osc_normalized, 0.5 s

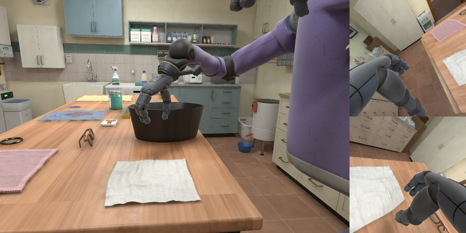R 466 -368 138, 1 -1 -100, 97 25 1, 47, tips 17 9 105, 26 72 107, 7 72 107. L 410 -50 355, 0 0 -100, -100 0 0, 83, tips 17 11 104, 26 -92 107, 7 -92 107. Camera 647 181 274, -39 -89 -23, -92 40 2

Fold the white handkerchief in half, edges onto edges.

[0.345, 0.182, -0.171, 0.002, 0.003, -0.484, -0.13, 0.000, 0.000, 0.000, 0.000, 0.000, 0.000, 0.000, 0.000, 0.000, 0.000, 0.000, 0.000, 0.000, 0.000, 0.000, -1.00, 0.000, 0.000, 0.000, 0.000, 0.000, 0.000, 0.000, 0.000, 0.000]
